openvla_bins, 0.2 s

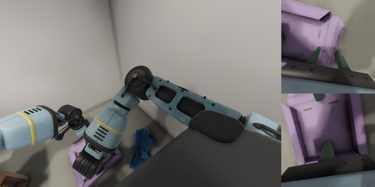R -208 344 469, -20 58 79, 73 -45 52, 0. L -315 254 555, 2 78 62, -68 -45 59, 50. Base. Camera 582, 0 -76 -65

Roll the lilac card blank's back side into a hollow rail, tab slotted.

128 128 128 128 128 128 0 122 126 135 128 128 128 116 128 128 128
